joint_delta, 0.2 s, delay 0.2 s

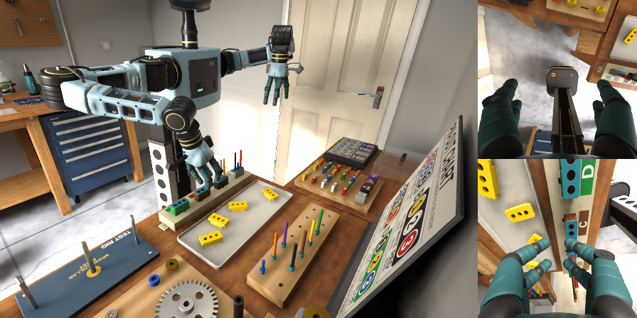R joints 85 99 -93 121 -79 70 37, 372 -355 103, 11 30 -95, -95 30 -2, 20, tips 19 -18 131, 19 18 131, -19 17 131, -19 -17 130. L joints 103 31 -81 105 -75 101 -13, 408 67 261, 0 0 -100, 0 -100 0, 112, tips 19 66 131, 19 -66 131, -19 -66 131, -19 66 131. Torso joints 748. Base. Camera 738 -850 482, -42 78 -46, 88 48 2

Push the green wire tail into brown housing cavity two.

R504316548335427422893501t500500500i500500500m500502500r500497501 L500501500502500500501500 B500500500
